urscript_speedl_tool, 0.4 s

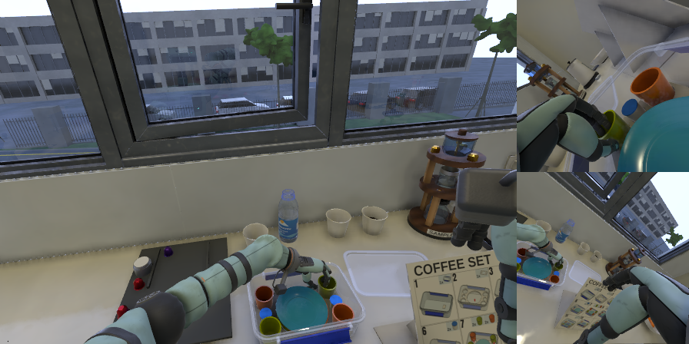R 185 181 151, 0 100 0, 38 0 93, 81, tips 13 -10 103, 18 89 104, 3 90 105. L 141 589 482, 28 96 6, -94 29 -15, 16, tips 13 -25 104, 18 -54 106, 4 -54 105. Base. Camera 1393, -2 43 90, 100 5 0

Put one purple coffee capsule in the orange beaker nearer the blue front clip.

speedl(in_tool([0.000, 0.000, 0.000, 0.00, 0.00, 0.00]), a=5) # right
rq_move(0) # right
set_thumb([0.000, 0.000, 0.000]) # right
set_index([0.000, 0.000, 0.000]) # right
set_middle([0.000, 0.000, 0.000]) # right
speedl(in_tool([-0.001, -0.011, -0.031, 0.00, 0.00, 0.00]), a=5) # left
rq_move(199) # left
set_thumb([0.000, 0.000, 0.000]) # left
set_index([0.000, 0.000, 0.000]) # left
set_middle([0.000, 0.000, 0.000]) # left
set_base([0.000, 0.000, 0.000])
